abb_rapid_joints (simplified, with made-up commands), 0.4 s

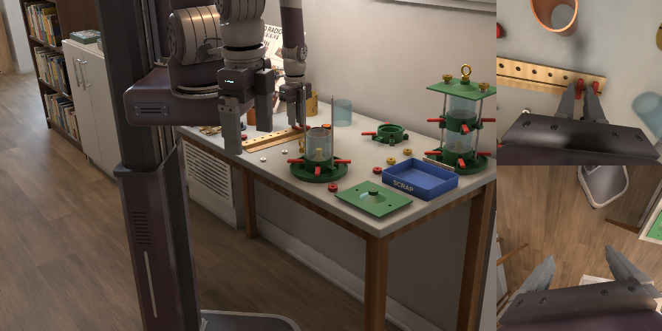R joints 58 -13 34 122 1 37 -38, 190 -394 332, 0 0 -100, 34 94 0, 94. L joints 63 24 78 72 -3 6 -107, 184 434 47, -1 0 -100, 74 67 0, 21. Torso joints 816. Base. Camera 359 -1265 686, -18 89 -42, 98 17 -6
T_ROB_R: MoveAbsJ [58.1,-13.4,34.0,122.1,0.5,37.3,-38.4], v10, fine, tool0;
T_ROB_R: g_MoveTo 94.0;
T_ROB_L: MoveAbsJ [63.0,24.4,77.7,72.3,-3.4,5.7,-107.4], v10, fine, tool0;
T_ROB_L: g_MoveTo 20.7;
Set_torso [815.8];
Set_base [0.0,0.0,0.0];

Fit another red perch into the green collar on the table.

T_ROB_R: MoveAbsJ [58.1,-13.3,34.1,122.1,0.5,37.1,-38.4], v10, fine, tool0;
T_ROB_L: MoveAbsJ [64.0,28.9,76.7,70.0,-1.4,4.4,-109.5], v50, fine, tool0;
